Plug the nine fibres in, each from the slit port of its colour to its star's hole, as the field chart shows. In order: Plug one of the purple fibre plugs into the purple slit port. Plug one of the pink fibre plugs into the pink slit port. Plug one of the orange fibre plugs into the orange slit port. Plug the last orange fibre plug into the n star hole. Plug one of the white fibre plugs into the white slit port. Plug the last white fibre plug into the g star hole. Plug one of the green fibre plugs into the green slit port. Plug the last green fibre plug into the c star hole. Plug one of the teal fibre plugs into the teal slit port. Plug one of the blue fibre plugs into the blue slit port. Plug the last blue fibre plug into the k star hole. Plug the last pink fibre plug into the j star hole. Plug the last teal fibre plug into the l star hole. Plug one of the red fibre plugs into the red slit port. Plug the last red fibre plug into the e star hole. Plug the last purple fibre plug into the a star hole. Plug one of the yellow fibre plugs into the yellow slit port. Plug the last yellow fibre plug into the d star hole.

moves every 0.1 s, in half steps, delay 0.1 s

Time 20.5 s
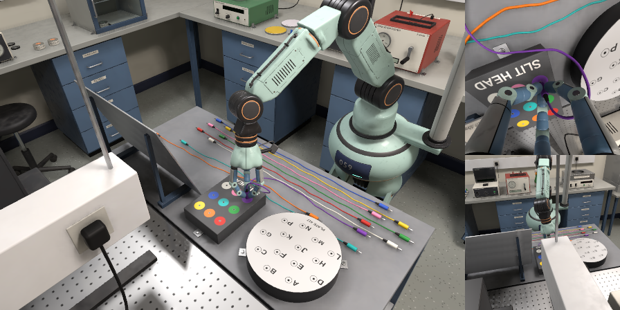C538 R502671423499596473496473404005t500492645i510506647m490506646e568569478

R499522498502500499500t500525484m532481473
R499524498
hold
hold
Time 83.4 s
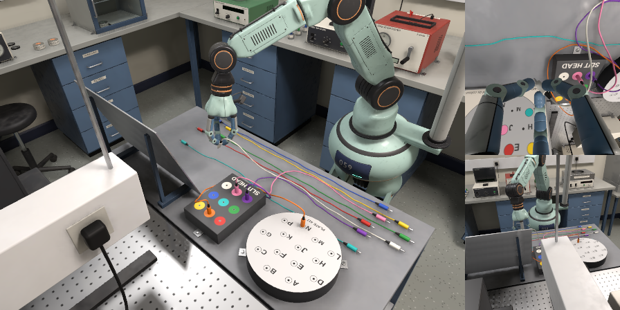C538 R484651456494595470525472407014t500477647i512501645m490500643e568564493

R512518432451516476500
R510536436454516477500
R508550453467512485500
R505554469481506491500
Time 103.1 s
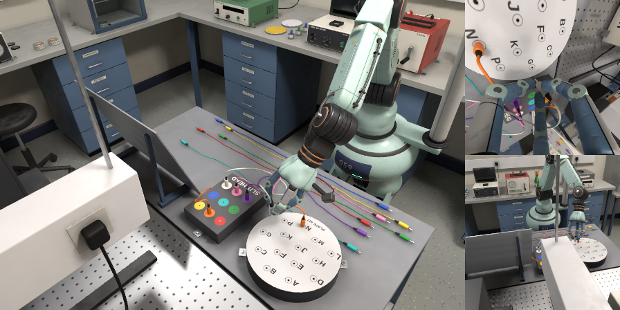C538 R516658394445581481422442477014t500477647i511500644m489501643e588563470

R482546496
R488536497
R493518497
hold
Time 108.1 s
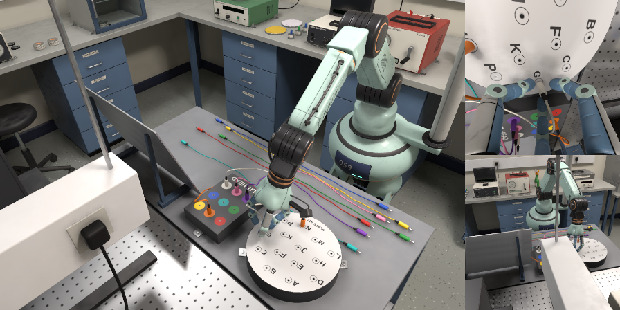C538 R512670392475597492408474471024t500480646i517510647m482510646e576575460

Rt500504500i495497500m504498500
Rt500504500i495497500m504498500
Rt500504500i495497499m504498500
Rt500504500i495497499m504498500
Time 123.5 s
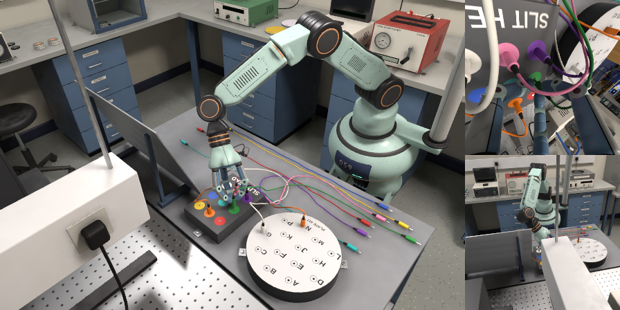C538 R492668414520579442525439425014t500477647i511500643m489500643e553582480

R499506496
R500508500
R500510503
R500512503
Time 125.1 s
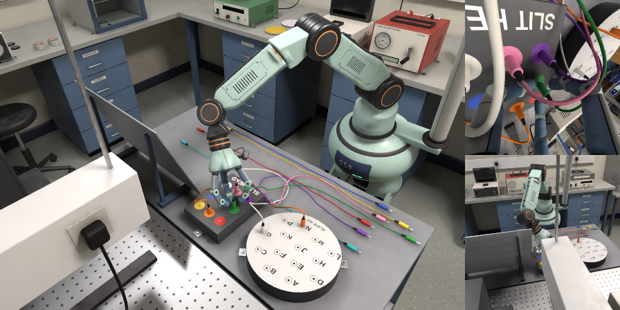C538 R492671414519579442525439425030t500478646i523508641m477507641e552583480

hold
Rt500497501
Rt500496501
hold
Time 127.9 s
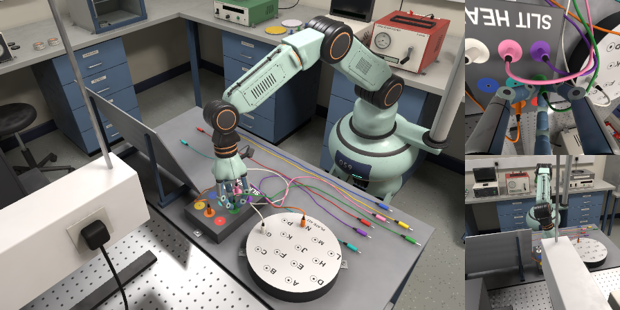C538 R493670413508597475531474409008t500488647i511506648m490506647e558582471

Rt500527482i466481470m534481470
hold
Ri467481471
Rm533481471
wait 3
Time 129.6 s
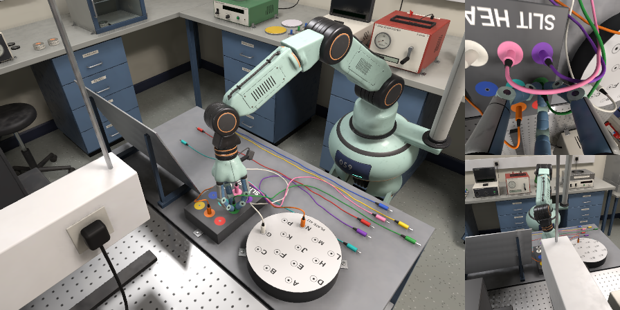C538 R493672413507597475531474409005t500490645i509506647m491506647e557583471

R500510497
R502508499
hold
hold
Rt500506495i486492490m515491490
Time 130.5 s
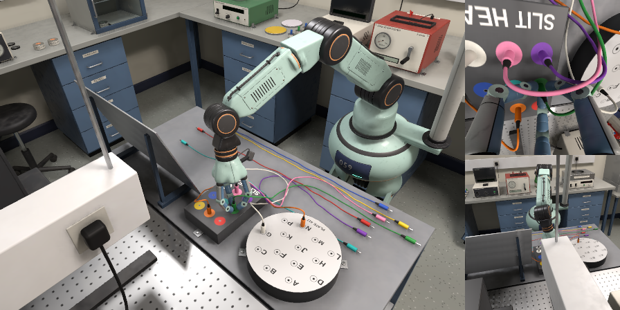C538 R493673413508597475531474409019t500481643i515509646m485509646e557583471

Rt500495503i501501501m499501501
Rt500498504i499499501m501499501
Rt500501504
Rt500502504m502499500
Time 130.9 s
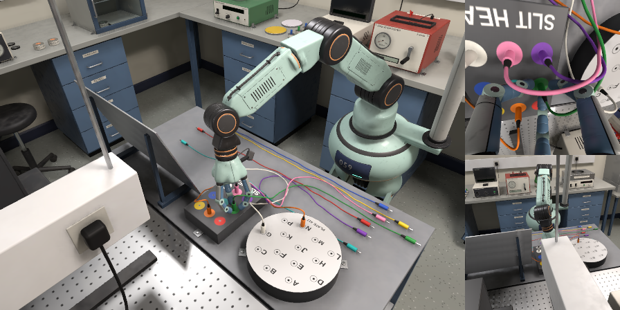C538 R493672413508597475531474409023t500478646i515509647m484509647e557583471

Rt500502504
hold
Rt500497501
R500504497t500493499
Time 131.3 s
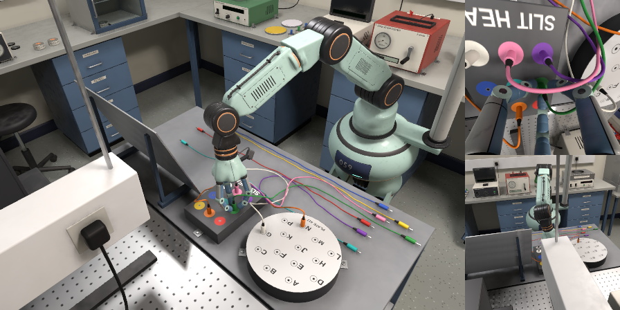C538 R493672413508597476531475409020t500481648i515509646m485509647e557583471

R500486497t500491497
R501458502t500491497
R509430506504508495500t500497498
R525416507507516490500t500502500
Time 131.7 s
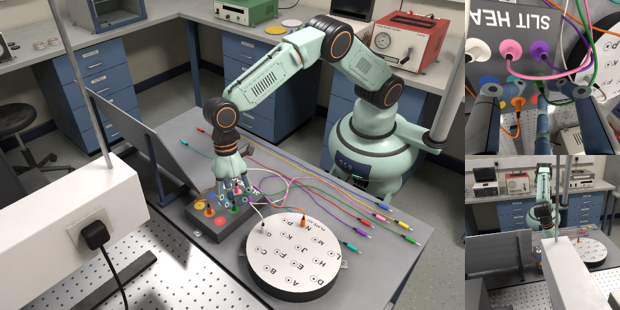C538 R494664413509597476529475408026t500472645i515509646m485509647e559580472

R552432504514526482500t500504501
R574454503520536476500t500504501
R584476503524542472500
R586492502524544472500t500501501
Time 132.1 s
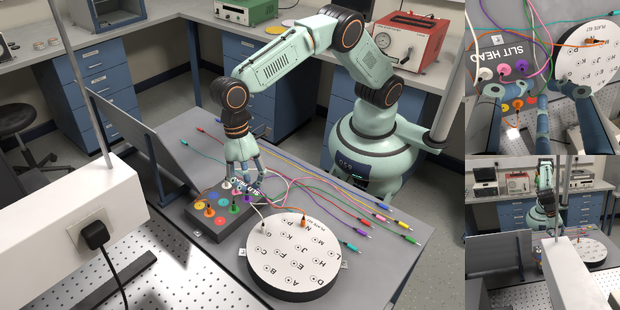C538 R508653415519597485501485401023t500477646i515509646m485509647e566574473

R581502503524542472500
R578506503523542471500
R576508502523542471500
R576510499523542471500
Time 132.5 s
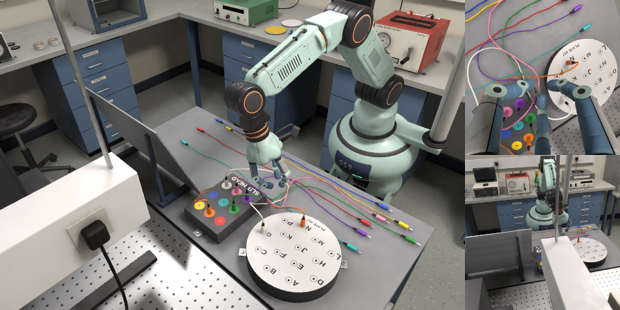C538 R526654415535593493469505405023t500477647i515509646m485509647e569572471

R575512498523542471500
R571512496524542472500
R571512493524542472500
R570514491522542472500
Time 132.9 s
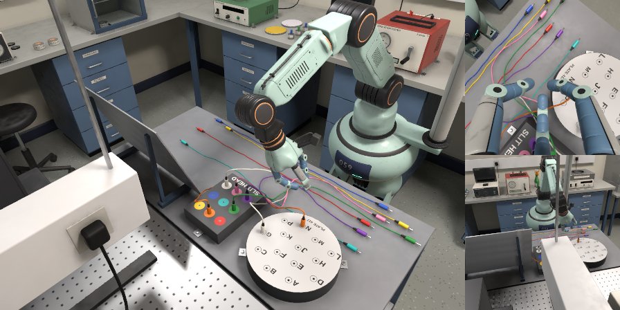C538 R542656414552585495444530423023t500477647i515509646m485509647e571572470

R570516491522542472500
R569518490523542474500
R571520486524544472500
R570522484523544471500
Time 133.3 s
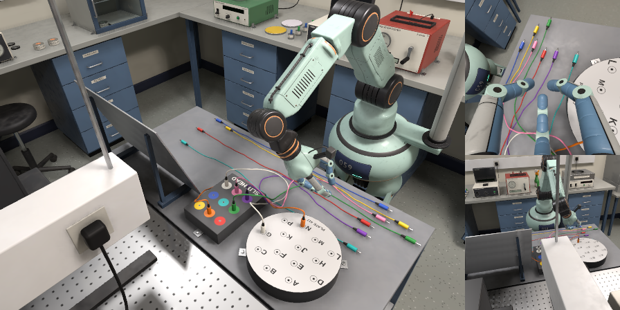C538 R558660412566575490432554450023t500477647i515509646m485509647e573571469

R567524484522542472500
R570526481523544474500
R572526480523544474500
R572526480521542475500
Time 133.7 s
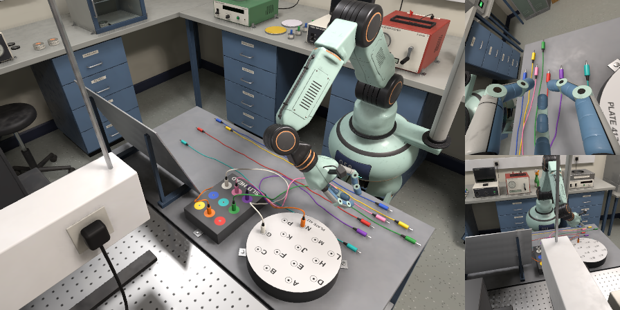C538 R574665407575563479434573484023t500477647i515509646m485509647e574571468

R575532478521542475500
R577538477521542475500
R568540478520538476500
R558542481516532481500
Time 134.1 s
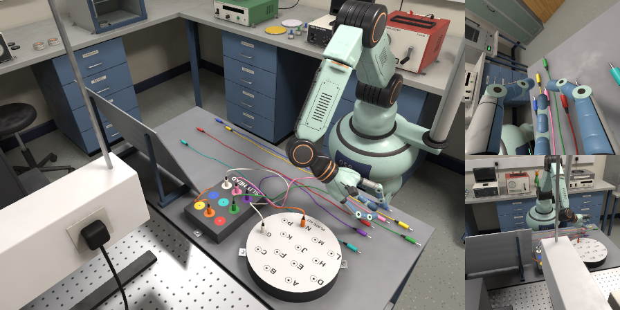C538 R590672402577553465449585514023t500477647i515509646m485509647e576572465

R544540483509520489500
R531532488504508495500
R515518494
hold
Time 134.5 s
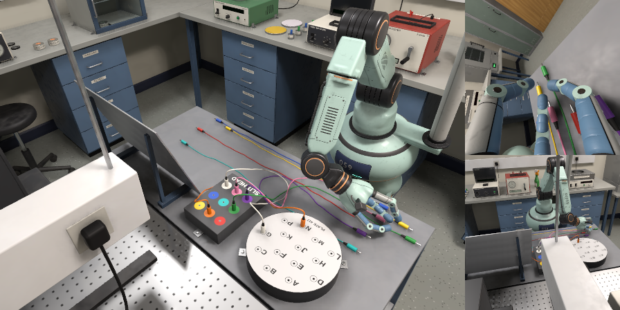C538 R597679399577550460456587523023t500477647i515509646m485509647e576575461

hold
hold
R513500491
R528502480
R537504476
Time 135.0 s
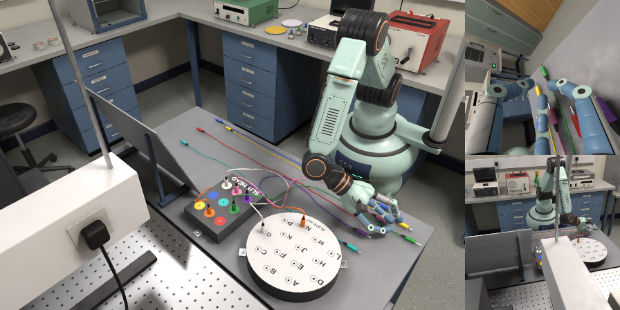C538 R599679397577550460455587523023t500477647i515509646m485509647e578575460

R538506475
R534508478
R524510482
R515514489500500500500
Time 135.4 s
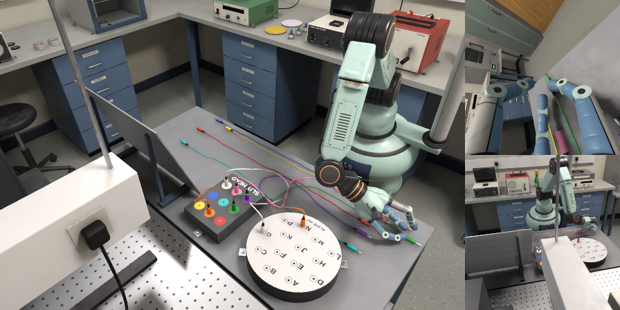C538 R606680392577550461455587523023t500477647i515509646m485509647e580576457

R508516494
R500510497
R498502497
R496500495
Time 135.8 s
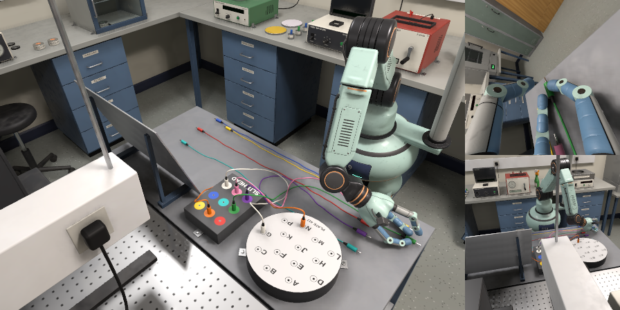C538 R607683391577550461455587523023t500477647i515509646m485509647e580577455

R495500494
R494502495
R494502495
R495506496
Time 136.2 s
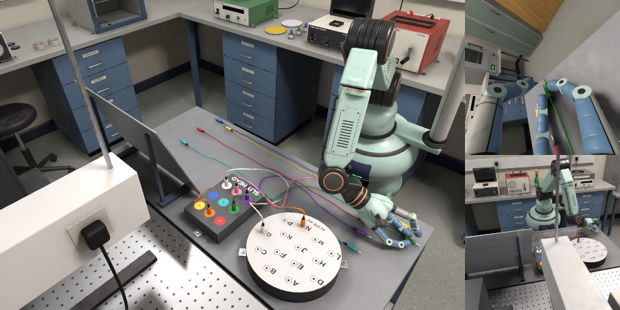C538 R606683390577550461456587523023t500477647i515509646m485509647e580578455

R498510497
R499512498
R500512500m502503500
R500508500
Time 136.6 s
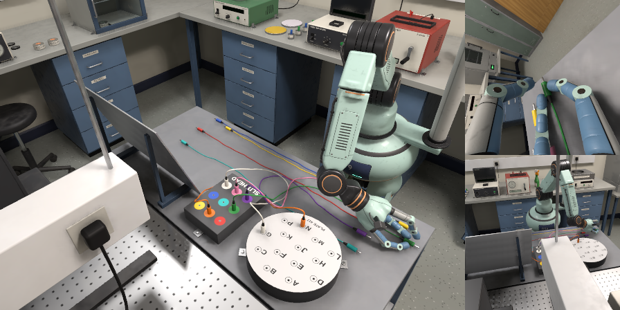C538 R606684389577550461455587522021t500477647i515507646m485507647e579579454

Ri501505502m502505500
R502506499i500508502m502508500
Ri501511503m502510501
Ri500513502m501513501
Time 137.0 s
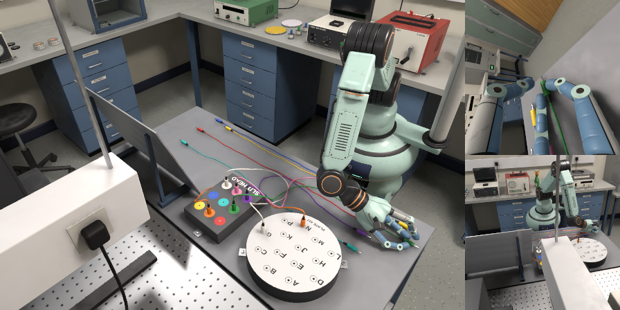C538 R606685389577550460455587523021t500477647i515506647m485506646e579579454

Ri500515501m501514501
Ri500516501m501515501
R500508500500498500500
R495500496500486500500
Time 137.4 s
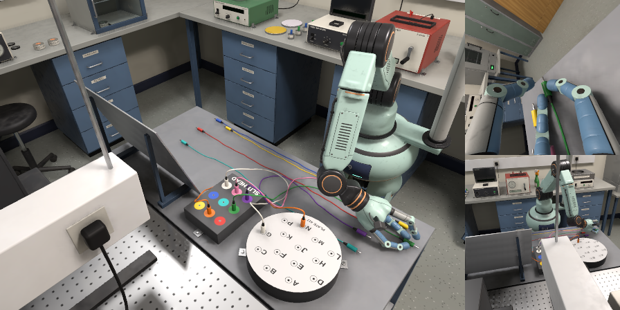C538 R606684389577550460455587522022t500477647i515509647m486509646e579579454

R491494494500476500500
R491504494500480500500
R493514497502490499500
R497516500i504490500m498490500
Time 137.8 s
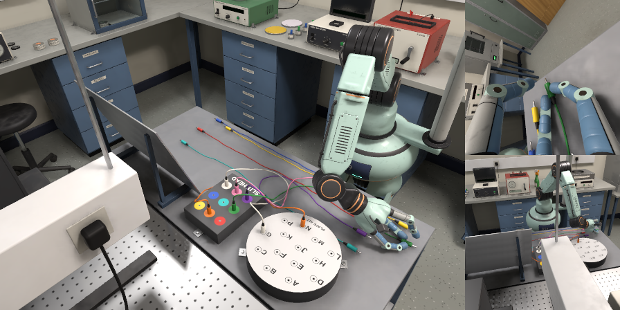C538 R605683389582550470453587516024t500477647i513513646m486513646e578582451

R499512498501498502500i506488500m497488500
Ri507489501m496487500
Ri505495501m499495500
Ri499504500m501504500
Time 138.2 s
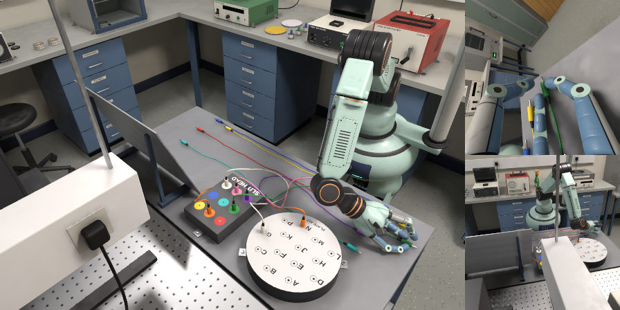C538 R604685389582550472452586516024t500477647i519501647m482500646e578583451

Ri496507500m502508500
Ri496507500m502507500
R500496500i497505500m501504500
Ri496508500m501506501
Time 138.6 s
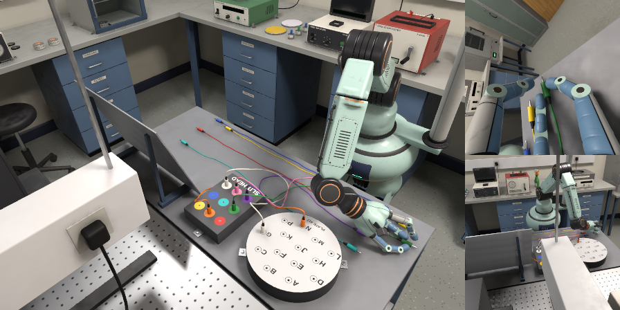C538 R604685389582550472452586516022t500477647i516505647m485506646e578583451

R500498500i496509500m501506501
Ri496510500m500503501
Rm500502500
Ri499507500m499501500
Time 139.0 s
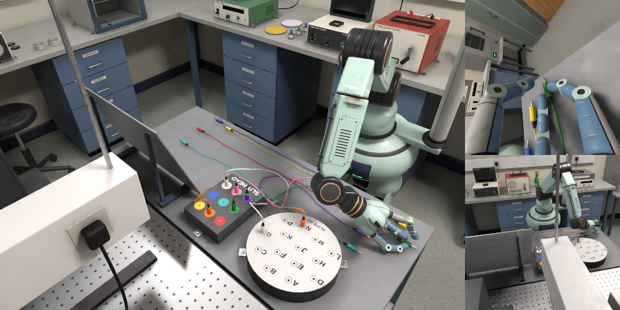C538 R604684389582550472452586516022t500477647i513510646m485510647e578583451

R498506501i501506500m499500499
R500512503i503504501m499499499
R501514502i505504502m499499499
R500512500i507505504m499501501
R502510499
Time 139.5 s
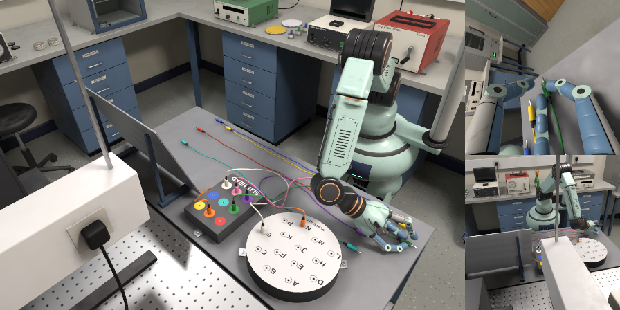C538 R604685389582550472452586516020t500477647i514506645m486506645e578583451

hold
hold
Ri483494491m516494492
Rm517495491
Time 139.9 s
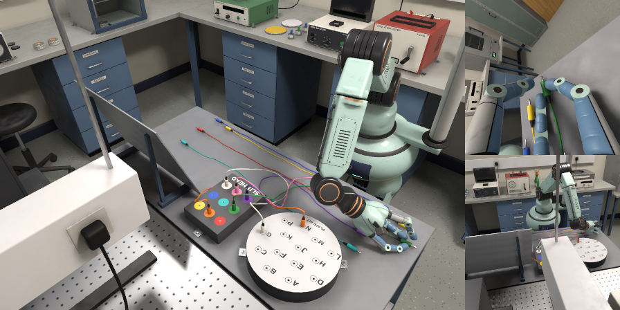C538 R604685389581551472452586516020t500477647i515505646m486505645e578583451

Ri485495492m514495492
Ri489500495m511500495
hold
Ri489502496
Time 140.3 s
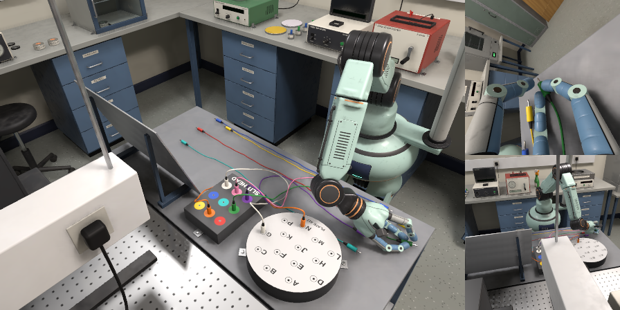C538 R604686389582550472452586516014t500477647i512500644m490501643e577584450

hold
hold
hold
Ri482497490m517496490
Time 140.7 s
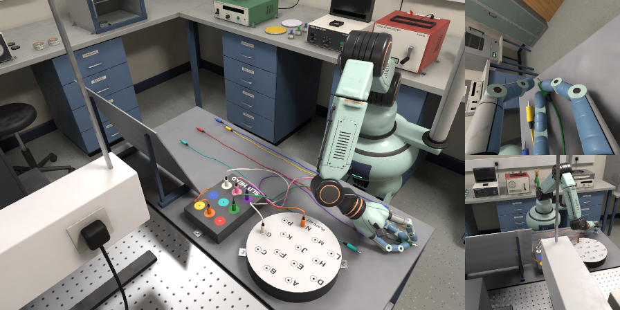C538 R604686389582550472452586516014t500477647i512500644m490501643e577584450

hold
Ri482498490
Ri483499491m516498491
hold
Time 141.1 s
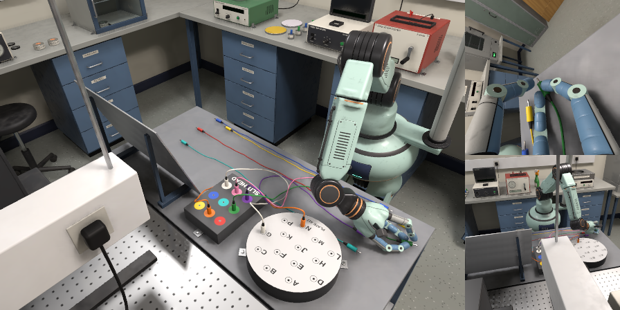C538 R604686389582550472452586516013t500477647i511499644m491500642e577584450

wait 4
Ri507504499m493504499
hold
Ri507504499m493504499
Ri507505499m492506500
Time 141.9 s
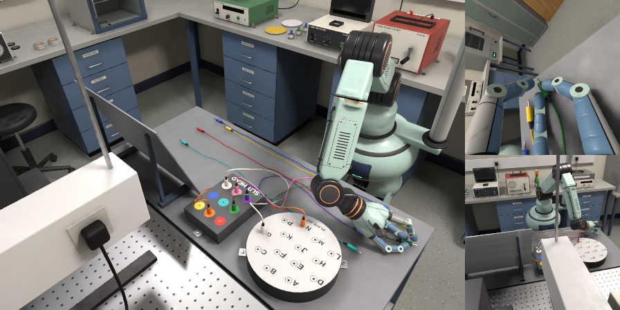C538 R604686389582550472452586516018t500477647i515501642m487501640e577584450

Ri507507500m491508502
Ri508510502m489511505
hold
hold
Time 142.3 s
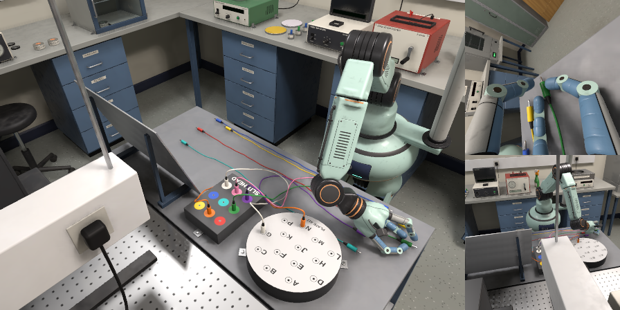C538 R604685389582550472452586516027t500477647i520503641m481504641e578583451

Ri496500502m502501502
Ri492498501m506501502
Ri491499502m509502502
Ri490500501m510504501
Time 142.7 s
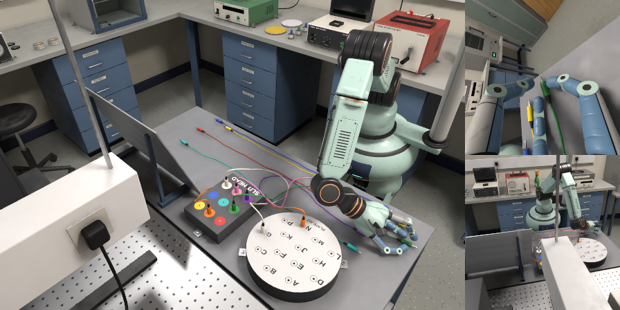C538 R604685389582551472452586516024t500477647i518502642m481503643e577583451

Ri496503502m507507500
R502498499i502506503m503510500
R500492500
R500488500i507501499m494501500
